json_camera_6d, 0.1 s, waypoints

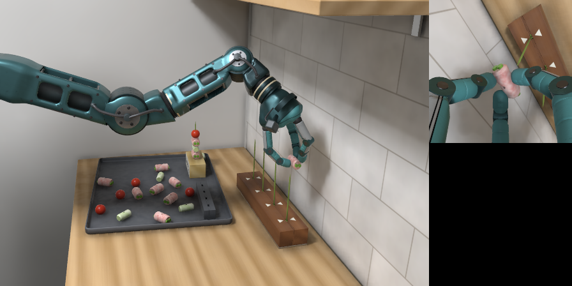R 183 31 1020, 36 87 34, -63 -3 77, 18, tips 0 -14 150, 20 11 152, -13 7 150. Base. Camera 587, 1 -94 -35
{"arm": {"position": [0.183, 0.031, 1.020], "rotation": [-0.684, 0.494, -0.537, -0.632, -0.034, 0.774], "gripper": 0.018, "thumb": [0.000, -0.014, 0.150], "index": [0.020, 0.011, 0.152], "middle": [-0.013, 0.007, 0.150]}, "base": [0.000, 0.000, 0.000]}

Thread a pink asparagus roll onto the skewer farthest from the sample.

{"arm": {"position": [0.175, 0.042, 1.020], "rotation": [-0.682, 0.502, -0.531, -0.631, -0.038, 0.775], "gripper": 0.004, "thumb": [0.000, -0.012, 0.149], "index": [0.009, 0.005, 0.147], "middle": [-0.009, 0.005, 0.147]}, "base": [0.000, 0.000, 0.001]}
